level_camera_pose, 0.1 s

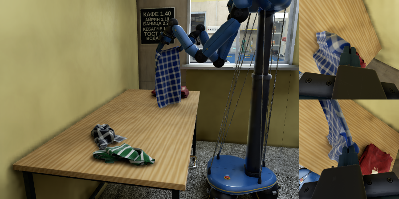R 257 89 2046, -70 71 -3, -39 -35 85, 2. L 68 87 1915, -48 84 25, -41 -47 78, 3. Base. Camera 1359, 0 25 97, 100 2 0
R564522761430571497461465585002 L517522729452584525459453578003 B500500500

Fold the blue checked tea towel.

R564522761430571498461464585000 L517522728452584525459453578000 B504471506
